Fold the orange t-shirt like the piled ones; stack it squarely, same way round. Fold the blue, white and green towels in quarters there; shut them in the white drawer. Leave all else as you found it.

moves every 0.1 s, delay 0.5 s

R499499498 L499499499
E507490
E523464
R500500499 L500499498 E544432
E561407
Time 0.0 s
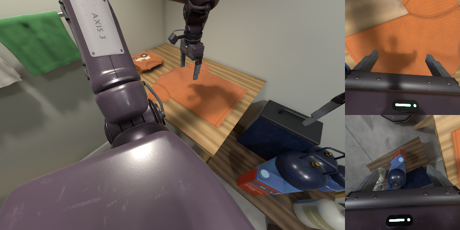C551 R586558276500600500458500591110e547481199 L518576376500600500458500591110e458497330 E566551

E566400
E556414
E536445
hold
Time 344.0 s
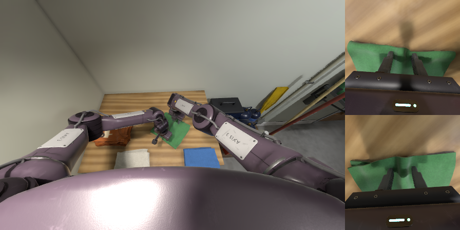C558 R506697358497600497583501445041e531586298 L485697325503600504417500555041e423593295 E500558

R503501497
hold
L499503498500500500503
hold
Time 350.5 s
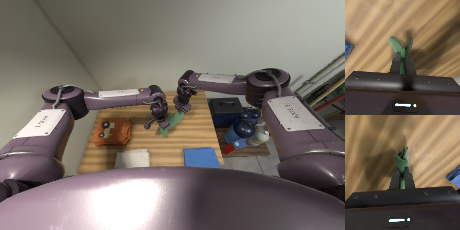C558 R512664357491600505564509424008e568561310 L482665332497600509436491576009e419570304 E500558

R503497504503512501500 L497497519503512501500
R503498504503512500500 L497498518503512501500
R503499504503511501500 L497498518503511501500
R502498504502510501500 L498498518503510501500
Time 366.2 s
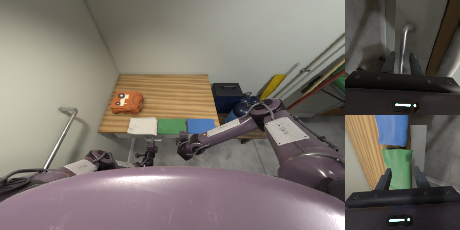C558 R516683325500572569500569428050e580582301 L462720330500550587500413550032e428616266 E500558

hold
hold
hold
hold
L500499499500500500494
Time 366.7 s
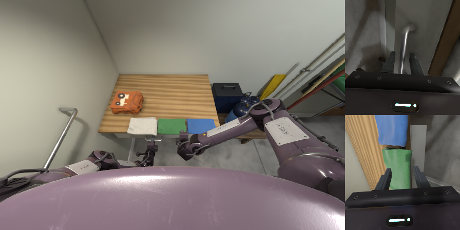C558 R516683325500572569500569428050e580582301 L462721332500550587500413550032e430617266 E500558

hold
L500499499500500500494
hold
L500499499500500500495
hold
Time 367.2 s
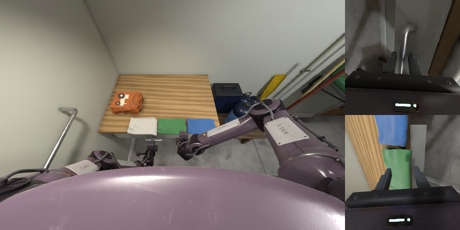C558 R516683325500572569500569428050e580582301 L462721332500550587500413550020e429617266 E500558

L500499500501500500496
hold
hold
hold
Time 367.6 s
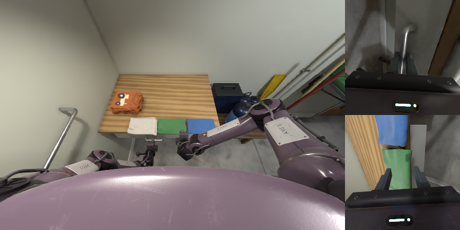C558 R516683325500572569500569428050e580582301 L462721332501551586500414551012e429617266 E500558

L500499494
L500499488
L500499481
L500499477e496504489
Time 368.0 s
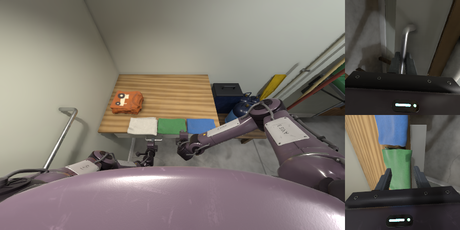C558 R516683325500572569500569428050e580582301 L462721332500550587500413550012e430617266 E500558

L500499475
L500499474
L500499474
L500499473
L500499472e497504485
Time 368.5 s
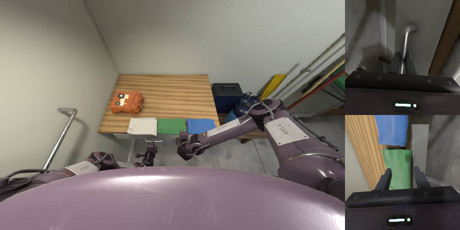C558 R516683324500572569500569428050e580582300 L462721328500550587500413550012e429617264 E500558

L500499470
L500499470
L500499471
L500499471
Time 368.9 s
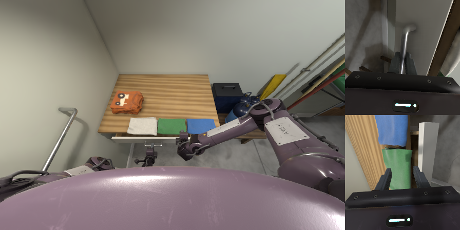C558 R516683325500572569500569428050e580582300 L462721318500550587500413550012e427619259 E500558

L500499472
L500499473e500502484
L500499474e500502484
L500499475
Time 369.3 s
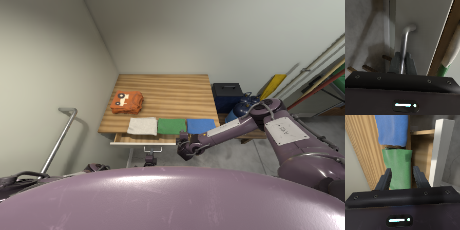C558 R516683325500572569500569428050e580582300 L462721308501550587500413550012e427620254 E500558

L500499477
L500499480
L500499483
L500499488
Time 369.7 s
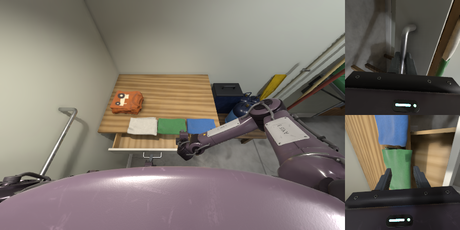C558 R516683325500572569500569428050e580582300 L462721298501550587500413550012e428622248 E500558

hold
hold
hold
L500499488
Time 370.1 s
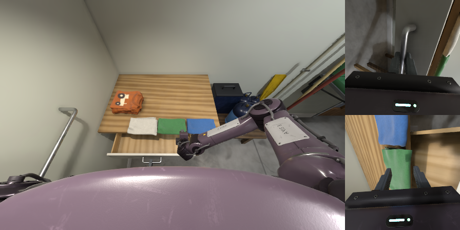C558 R516683325500572569500569428050e580582301 L462721290501550587500413550012e428622243 E500558

L500499481
L500499478
L500499478e501501486
L500499478e500500484
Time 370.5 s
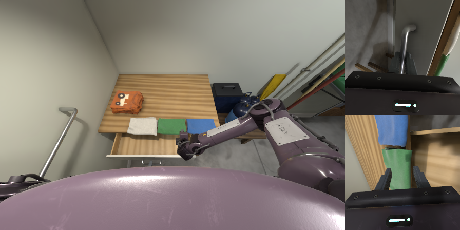C558 R516683325500572569500569428050e580582301 L462721288501550587500413550012e429623242 E500558

L500499479e501500486
R500499499 L500499486
hold
hold
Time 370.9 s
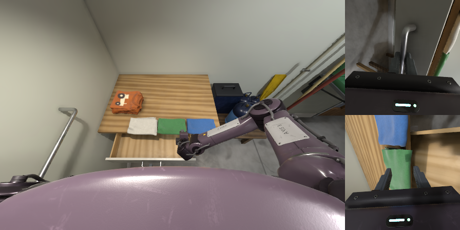C558 R516683325500572569500569428050e580582300 L462721282501549587500413549012e430623238 E500558

L500499491
L500499485
L500499481
L500499481
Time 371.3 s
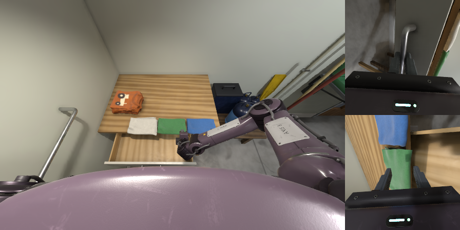C558 R516682325500572569500569428050e580582301 L462721277501550587500413550012e431623233 E500558

L500499482
L500499484
L500499489
L500499493
hold
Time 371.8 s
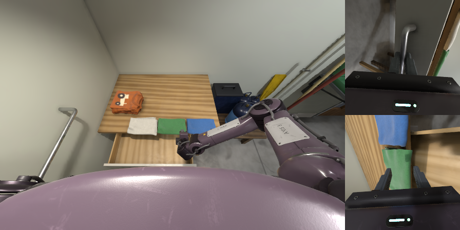C558 R516683325500572569500569428050e580582300 L462721273501549587500413550012e432623230 E500558

hold
L500499491
L500499486
L500499483
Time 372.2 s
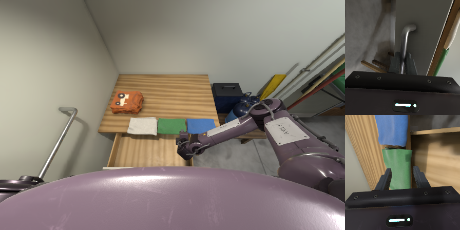C558 R516683325500572569500569428050e580582301 L462721268501550587500413550012e433623227 E500558

L500499483
L500499484
L500499481
L500499480
hold
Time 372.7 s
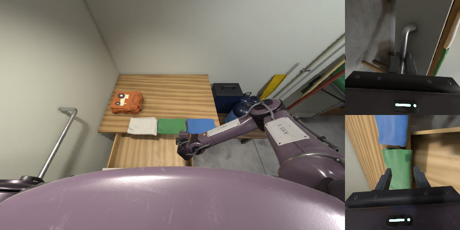C558 R516683325500572569500569428050e580582301 L462721266501550587500413550012e434623226 E500558

R500498496501500500500
hold
hold
L500501492
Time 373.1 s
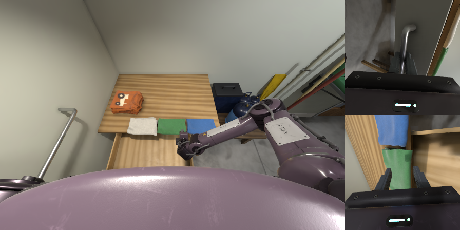C558 R516683325500572569500569428050e580582300 L462721263500549587500413549012e436623222 E500558

L500501499498500501510
L500501500
L500501500
hold
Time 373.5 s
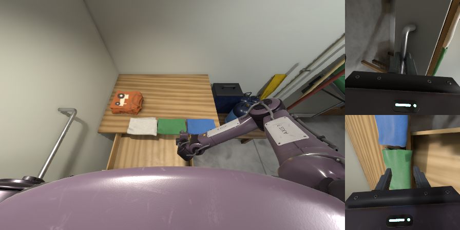C558 R516683324500572569500569428050e580581300 L461721263500548588500412548012e437623222 E500558

R500500501 L500500500499500500500
hold
L500500499500500500512
L501499498
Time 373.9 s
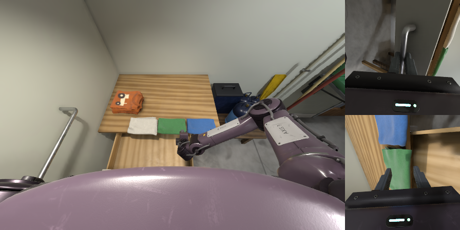C558 R516682325500572570500570428050e580582302 L462721265500549587500413549012e435623225 E500558

L501498496
L500495490
L500491484e492496487
L500488479e488492476
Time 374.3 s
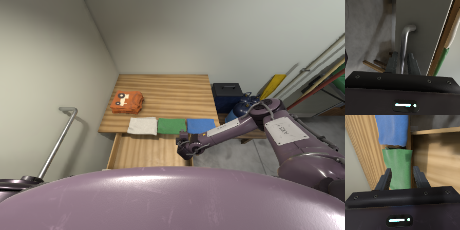C558 R516683326500572569500569428050e580582301 L461721264500550587500413550022e434623225 E500558

L500484478500500500505e484490474
L505477486498500500500e474489484
L509470495496500500500e466489495
L511468501496500500508e468489498
